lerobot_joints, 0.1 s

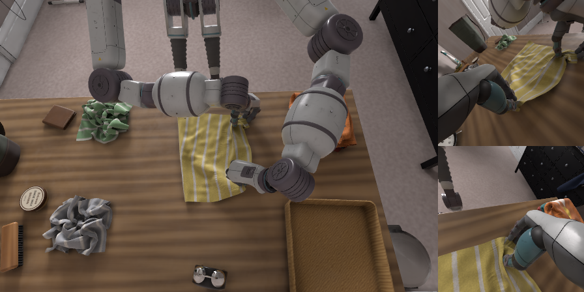R joints 81 5 -74 95 72 -88 -47, 513 230 807, 16 -20 -97, -62 74 -25, 41, tips 22 27 153, 30 88 154, 6 89 155. L joints 92 40 -68 70 109 -85 -85, 775 226 857, -2 -2 -100, 33 94 -2, 0, tips 21 -48 154, 30 -63 154, 11 -63 156. Torso joints 444. Base. Camera 1000 196 1641, -41 -6 -91, -1 100 -6
{"right_j1.pos": 81.3, "right_j2.pos": 5.4, "right_j3.pos": -74.4, "right_j4.pos": 95.0, "right_j5.pos": 72.0, "right_j6.pos": -87.9, "right_j7.pos": -47.4, "right_grip.pos": 35, "right_thumb_x.pos": 21.7, "right_thumb_y.pos": 26.9, "right_thumb_z.pos": 153.2, "right_index_x.pos": 29.9, "right_index_y.pos": 88.0, "right_index_z.pos": 154.3, "right_middle_x.pos": 6.1, "right_middle_y.pos": 88.8, "right_middle_z.pos": 154.6, "left_j1.pos": 92.0, "left_j2.pos": 40.5, "left_j3.pos": -67.7, "left_j4.pos": 70.2, "left_j5.pos": 109.0, "left_j6.pos": -85.3, "left_j7.pos": -85.3, "left_grip.pos": 0, "left_thumb_x.pos": 20.8, "left_thumb_y.pos": -48.1, "left_thumb_z.pos": 154.0, "left_index_x.pos": 30.3, "left_index_y.pos": -62.9, "left_index_z.pos": 154.5, "left_middle_x.pos": 11.1, "left_middle_y.pos": -62.9, "left_middle_z.pos": 155.8, "t1.pos": 443.9, "forward.pos": 0.0, "left.pos": 0.0, "turn_left.pos": 0.0}

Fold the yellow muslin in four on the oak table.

{"right_j1.pos": 81.7, "right_j2.pos": 3.6, "right_j3.pos": -75.2, "right_j4.pos": 93.8, "right_j5.pos": 70.9, "right_j6.pos": -88.0, "right_j7.pos": -46.6, "right_grip.pos": 36, "right_thumb_x.pos": 21.6, "right_thumb_y.pos": 27.1, "right_thumb_z.pos": 153.2, "right_index_x.pos": 29.7, "right_index_y.pos": 91.4, "right_index_z.pos": 155.4, "right_middle_x.pos": 6.1, "right_middle_y.pos": 89.0, "right_middle_z.pos": 154.6, "left_j1.pos": 91.8, "left_j2.pos": 40.8, "left_j3.pos": -67.5, "left_j4.pos": 69.8, "left_j5.pos": 109.0, "left_j6.pos": -85.6, "left_j7.pos": -85.9, "left_grip.pos": 0, "left_thumb_x.pos": 26.0, "left_thumb_y.pos": -89.2, "left_thumb_z.pos": 134.3, "left_index_x.pos": 28.1, "left_index_y.pos": -40.5, "left_index_z.pos": 142.7, "left_middle_x.pos": 6.6, "left_middle_y.pos": -48.3, "left_middle_z.pos": 147.3, "t1.pos": 443.8, "forward.pos": 0.0, "left.pos": 0.0, "turn_left.pos": 0.0}
